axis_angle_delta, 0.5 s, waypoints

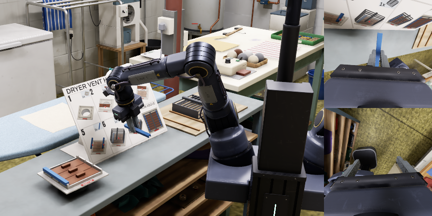R 431 -305 1115, 0 0 -100, 0 -100 0, 110. L 4 513 980, 29 -19 -94, 78 -53 34, 12. Base. Camera -1488 174 1690, 91 15 -38, 17 -99 2

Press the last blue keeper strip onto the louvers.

right position: 0.0 0.0 0.0; rotation: -0.56 -0.82 -0.08 0.1
left position: -13.9 9.6 0.0; rotation: -0.54 -0.83 -0.14 3.4; gripper: 0.0
base: 0.0 0.0 0.0
